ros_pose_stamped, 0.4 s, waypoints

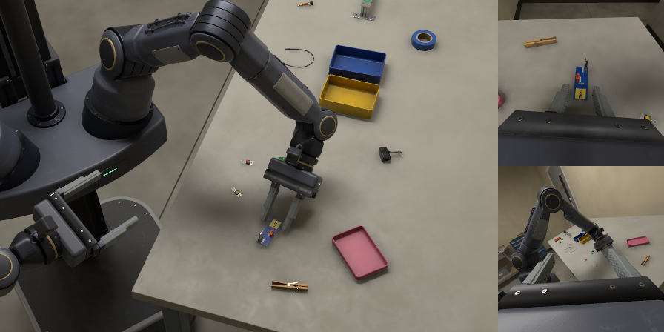R 475 -23 284, -22 97 -10, 93 18 -31, 95. L 499 298 15, 36 -68 -64, -88 -47 0, 41. Camera 1252 -209 1275, -55 33 -77, 53 85 -2
right_pose: {position: {x: 0.4751, y: -0.0229, z: 0.2837}, orientation: {x: -0.550, y: -0.499, z: -0.328, w: 0.584}}
right_gripper: {position: 0.0946}
left_pose: {position: {x: 0.4991, y: 0.2984, z: 0.0153}, orientation: {x: 0.776, y: -0.466, z: 0.364, w: 0.219}}
left_gripper: {position: 0.0408}

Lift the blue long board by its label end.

right_pose: {position: {x: 0.4812, y: 0.0439, z: 0.2537}, orientation: {x: -0.635, y: -0.460, z: -0.319, w: 0.532}}
right_gripper: {position: 0.0330}
left_pose: {position: {x: 0.4990, y: 0.2985, z: 0.0135}, orientation: {x: 0.777, y: -0.467, z: 0.363, w: 0.218}}
left_gripper: {position: 0.0008}
